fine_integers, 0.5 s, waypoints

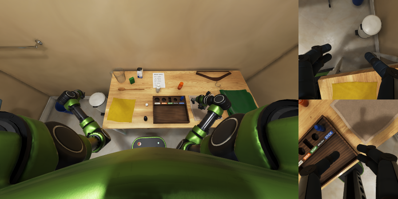R 391 -401 231, 16 -13 -98, -61 -79 0, 36, tips 0 -27 145, 12 26 146, -12 26 146. L 486 573 191, 7 37 -93, 96 -28 -4, 71, tips 0 45 145, 12 -44 147, -12 -44 147. Base. Camera 94 -2 970, 44 -2 -90, -4 -100 0
39114,-40058,23135,28938,-9931,2996,3621,0,-2711,14521,1151,2633,14642,-1151,2607,14635,48582,57336,19097,-22890,-17059,-4022,7114,0,4461,14530,1151,-4363,14685,-1152,-4363,14685,0,0,0

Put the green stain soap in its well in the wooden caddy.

39107,-40057,23120,28938,-9931,3001,3631,0,-2763,14516,1152,2623,14643,-1151,2667,14629,48626,57324,19082,-22887,-17057,-4017,7171,0,4489,14531,1152,-4399,14686,-1151,-4399,14686,685,1718,-1795
